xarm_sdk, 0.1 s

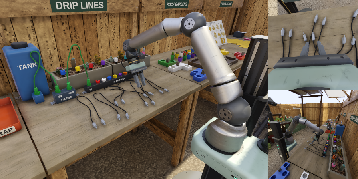R 100 -463 64, 1 50 -87, 100 -3 0, 29. Camera 695 148 495, -58 -66 -48, -75 66 2
arm.set_servo_cartesian([100.2, -463.0, 64.2, 179.9, -30.0, 88.6])
arm.set_gripper_position(220)

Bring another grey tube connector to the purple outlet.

arm.set_servo_cartesian([99.8, -458.2, 60.0, 179.9, -31.6, 88.6])
